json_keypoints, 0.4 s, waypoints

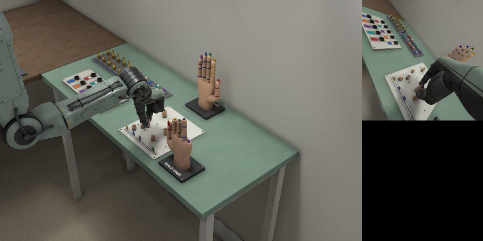R 503 172 82, 1 1 -100, 72 70 1, 3, tips 19 39 148, 21 70 150, 8 53 80, -13 49 71. Base. Camera 74 -1067 1066, 32 73 -60, 91 -41 0
{"arm": {"points": [502.1, 171.4, 202.3, 494.5, 164.2, 82.2, 511.2, 180.4, 82.4], "thumb": [19.3, 38.8, 148.3], "index": [21.4, 69.6, 150.4], "middle": [8.1, 52.6, 80.0], "ring": [-13.5, 49.3, 71.1]}, "base": [0.0, 0.0, 0.000]}

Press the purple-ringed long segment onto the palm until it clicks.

{"arm": {"points": [497.2, 91.1, 262.4, 490.3, 86.0, 142.3, 506.5, 97.7, 142.6], "thumb": [20.6, 53.0, 143.7], "index": [23.6, 54.4, 145.2], "middle": [8.1, 53.6, 76.4], "ring": [-13.5, 50.1, 68.5]}}
